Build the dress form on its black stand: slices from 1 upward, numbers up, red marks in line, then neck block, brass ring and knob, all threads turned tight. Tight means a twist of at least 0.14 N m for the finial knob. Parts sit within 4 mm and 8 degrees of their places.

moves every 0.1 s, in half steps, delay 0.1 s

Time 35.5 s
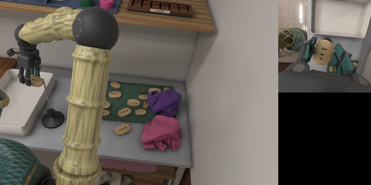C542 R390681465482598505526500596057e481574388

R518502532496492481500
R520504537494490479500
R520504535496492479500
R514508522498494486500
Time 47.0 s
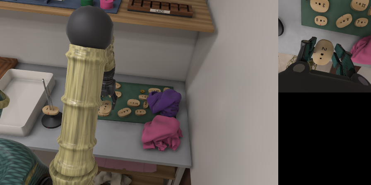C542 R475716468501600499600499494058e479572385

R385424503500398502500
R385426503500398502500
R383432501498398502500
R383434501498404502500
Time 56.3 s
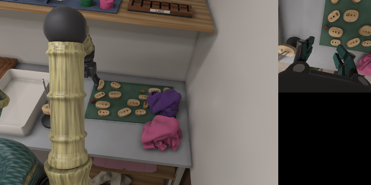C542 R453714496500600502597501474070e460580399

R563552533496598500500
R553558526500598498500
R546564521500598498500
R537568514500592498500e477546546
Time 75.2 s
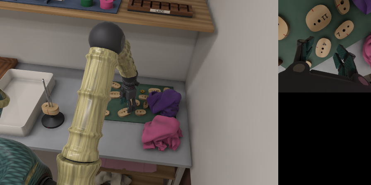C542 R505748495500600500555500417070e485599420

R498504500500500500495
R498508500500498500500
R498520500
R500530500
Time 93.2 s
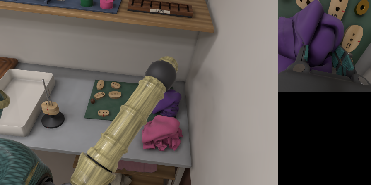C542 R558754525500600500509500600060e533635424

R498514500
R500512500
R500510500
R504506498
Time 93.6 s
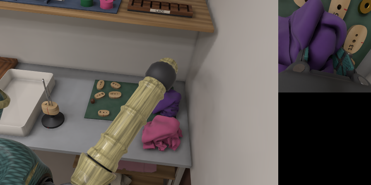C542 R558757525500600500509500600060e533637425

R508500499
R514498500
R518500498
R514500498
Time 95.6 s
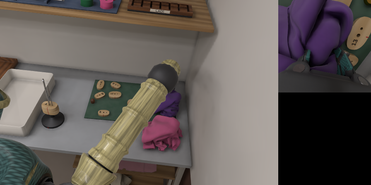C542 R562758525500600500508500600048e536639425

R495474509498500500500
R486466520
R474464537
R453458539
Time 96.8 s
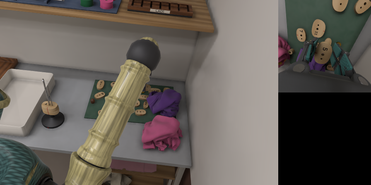C542 R521731521501600499510501599048e515612420

R401456434500502502500
R401458434500502502500
R401458434498502502500
R399458434498502500500
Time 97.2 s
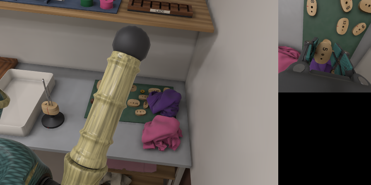C542 R499721507500600500512500599048e504596410

R401458434498502500500
R401458434498502502500
R401456436498502502500
R398456438498502502500
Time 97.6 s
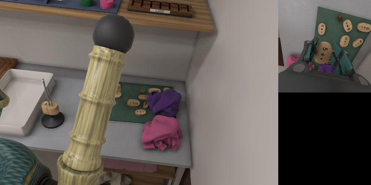C542 R478712493501600500514500599048e492583400

R396454440498504502500
R398454444
R397452446500502502500e440466447
R395450452
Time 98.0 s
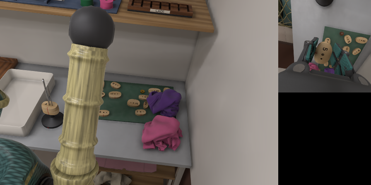C542 R455703480501600499516500599048e479574388

R390446457500502500500
R391444463
R394444474498502502500
R405448483
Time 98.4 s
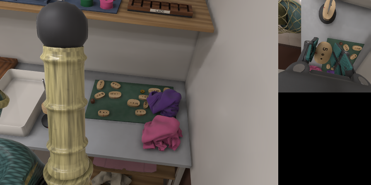C542 R432691471502600500517500598048e465568377

R422456495
R443468502
R468480502
R486490502
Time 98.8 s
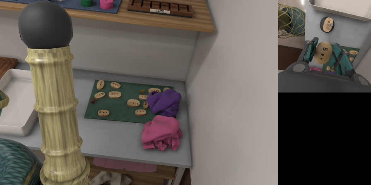C542 R417683470501600499518501598048e457567373

hold
R498498500
hold
hold
hold
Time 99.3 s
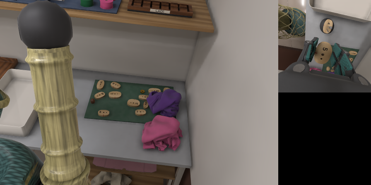C542 R415682470500600499518501598048e456567373

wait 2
R496500502
R488500503
R471500505
R455500507e486508517
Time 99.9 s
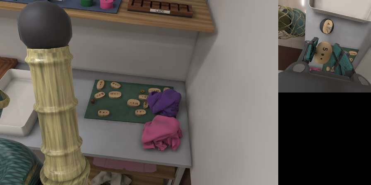C542 R414682471500600499518501598048e455567374

R440500511e491512527
R434500513e483514528
R443500510e491512527
R455502507e507512529
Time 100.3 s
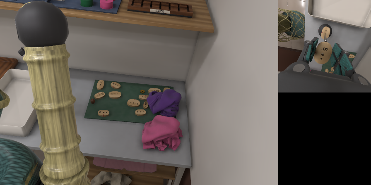C542 R403682473501600499518501598048e451569379

R475506505e508508521
R490512503e503506510
R496514500
R498514498
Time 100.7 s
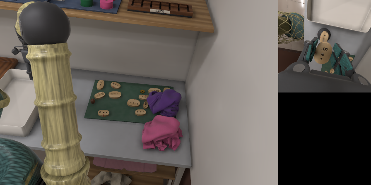C542 R396683474501600499518501598048e452572383

R502512500
R502512500
R500510500
R498506500
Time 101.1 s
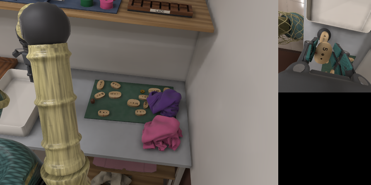C542 R396686474501600499518501598048e452572384

R500502500
hold
hold
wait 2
R498504500500500500507
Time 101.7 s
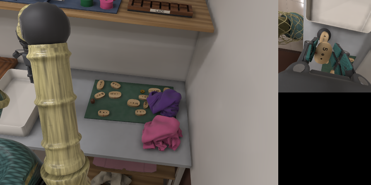C542 R396687474501600499518501598048e451572385

R500512500
R500524498
R500536498
R500542500502500504500
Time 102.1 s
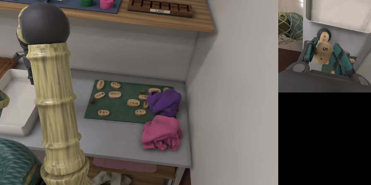C542 R396691474501600499518501598049e451573386

R500540500503502510500
R502532500505502523500
R504528498506500537500
R506524499507498547500
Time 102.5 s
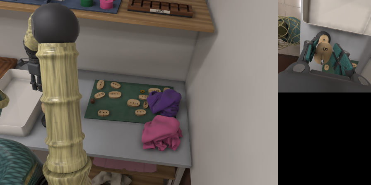C542 R396699474489599502519500598049e456575390

R506522501508500549500
R506520499508500549500
R504520496509500547500
R506522499507500547500
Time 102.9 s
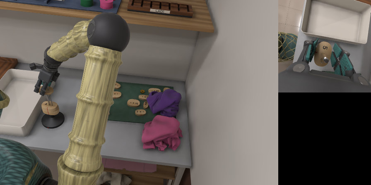C542 R398704474454589508518500598049e488582398

R506526499506500549500
R506532499507500545500
R506538499506500539500e630634545
R504550498503500525500e578606539
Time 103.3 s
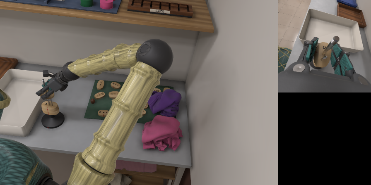C542 R399711474428568512518501598049e523605409

R500562498
R498558500502498502500
R498548500
R500532500
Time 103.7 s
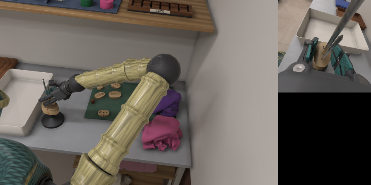C542 R400723474422562513517501599049e534623416

R500522500
R498514498
R498510498
hold
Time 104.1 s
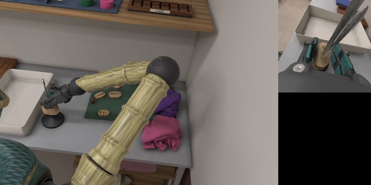C542 R400727474422562513517500599049e534627419

R500504500
hold
hold
R500504500498500500512
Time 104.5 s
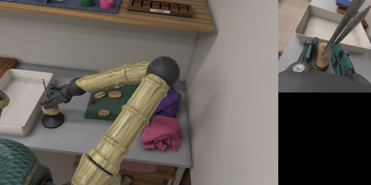C542 R400727473422562513517500599049e534627419

hold
hold
R498504502
hold
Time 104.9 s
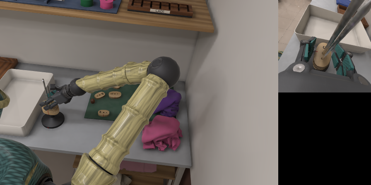C542 R400728474422562513517501599061e534627419

hold
R504496498500500498500
R508494499500500496500
R519484496499500492500
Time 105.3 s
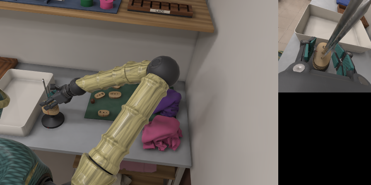C542 R400727474423562513517501599061e534627419

R537470496498500484500
R556458500497500475500
R568454508495500471500
R574456525494508467500
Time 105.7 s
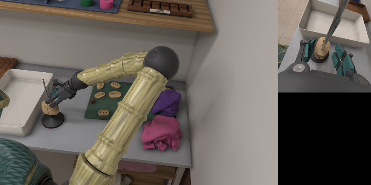C542 R410720473432572512517500599061e530612411

R576464541492520467500
R572474555490540467500e387400451
R573484569486564466500e363412462
R568494576483580470500e355434481
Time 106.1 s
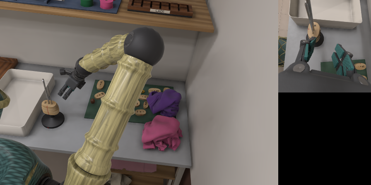C542 R427713483454587518539502592061e513590398

R561502579481584474500e363462504
R559512581478586477500e368486525
R563522586474592479500e358508544
R562530588472594483500e364532563
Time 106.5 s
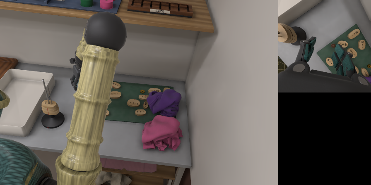C542 R441714500484596523587503550061e486582399

R557538583471592489500e395554577
R557548579472594495500
R554558571478594499500
R549568564486594502500
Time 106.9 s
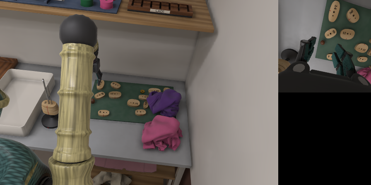C542 R454723518500600505598501481061e464593415

R538578551494586501500
R530582538498572500500
R520578522500550500500
R511568511502528500500
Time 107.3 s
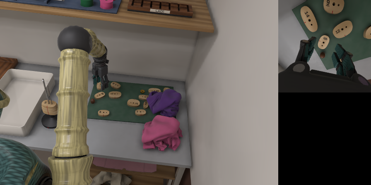C542 R462740528500600499570500429061e456610430

R504546504
R500524502502502498500
hold
hold
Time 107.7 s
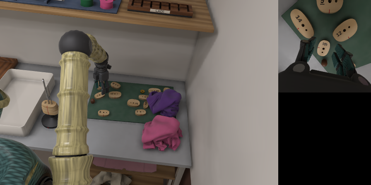C542 R463748529500600500564500423061e455617435

hold
hold
R500504500500500500495
R500508498
R500520498
